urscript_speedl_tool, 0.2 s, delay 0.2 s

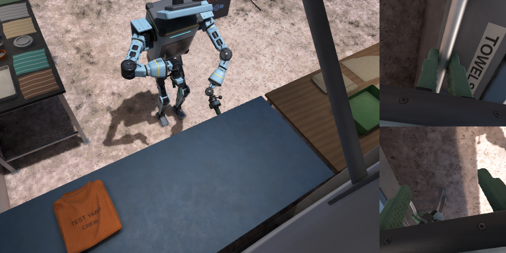R -7 1390 1253, 9 98 -15, -50 18 85, 90. L 336 1611 1195, 43 53 -73, 27 -85 -46, 14. Base. Camera 2323, 5 83 56, 100 -6 0

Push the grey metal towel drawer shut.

speedl(in_tool([0.000, 0.000, 0.000, 0.00, 0.00, 0.00]), a=5) # right
rq_move(47) # right
speedl(in_tool([0.000, 0.008, 0.013, 0.00, 0.00, 0.00]), a=5) # left
rq_move(255) # left
set_base([0.000, 0.000, 0.00])
